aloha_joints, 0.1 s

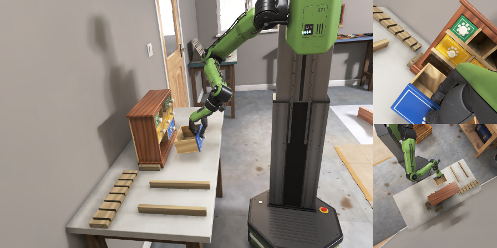R joints -38 50 120 -87 107, 243 -453 129, -3 -7 -100, 22 -97 6, 2, tips 16 38 124, 21 55 126, 5 54 125, -12 54 121. Torso joints 845. Base. Camera 1218 -149 663, -85 -31 -42, -29 95 -11
[-0.660, 0.878, 2.098, -1.517, 1.872, 0.02, 0.016, 0.038, 0.124, 0.021, 0.055, 0.126, 0.005, 0.054, 0.125, -0.012, 0.054, 0.121, 0.845, 0.000, 0.000, 0.000]

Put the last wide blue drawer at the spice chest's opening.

[-0.634, 0.893, 2.038, -1.442, 1.873, 0.00, 0.019, 0.071, 0.108, 0.019, 0.032, 0.116, 0.005, 0.045, 0.120, -0.012, 0.051, 0.120, 0.845, 0.000, 0.000, 0.000]
